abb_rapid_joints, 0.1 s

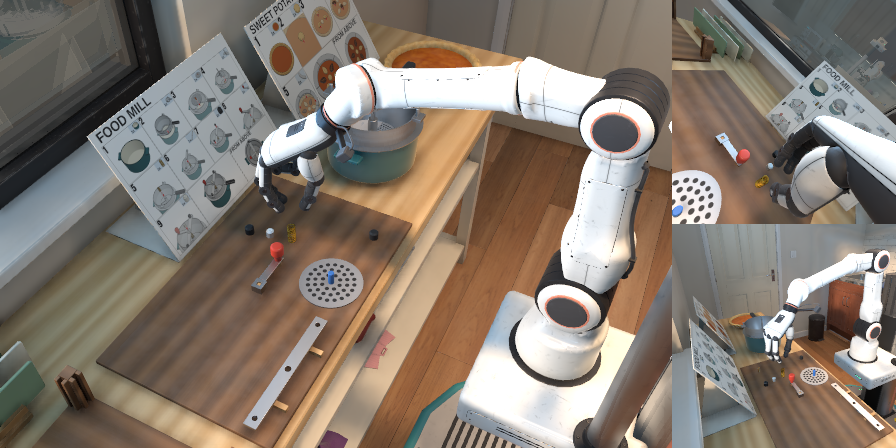R joints 2 -3 111 8 45 -45, 603 46 114, 0 -1 -100, 94 33 -1, 25, tips 21 43 176, 34 90 178, 8 90 178, -14 57 94, -30 55 84. Torso joints 368. Camera 67 851 999, 34 -63 -70, -88 -47 -1
MoveAbsJ [2.1,-2.8,110.5,7.6,45.5,-44.8], vmax, fine, tool0;
g_MoveTo 25.5;
Set_thumb [20.9,43.5,176.4];
Set_index [33.9,90.1,178.0];
Set_middle [8.5,90.4,178.3];
Set_ring [-13.7,57.0,93.7];
Set_little [-29.9,55.3,84.4];
Set_torso [368.1];

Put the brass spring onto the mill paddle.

MoveAbsJ [1.3,-2.1,112.8,10.6,41.4,-45.4], vmax, fine, tool0;
g_MoveTo 25.4;
Set_thumb [21.0,43.3,176.4];
Set_index [33.2,89.5,178.0];
Set_ring [-13.8,57.1,93.7];
Set_little [-29.6,55.2,84.4];
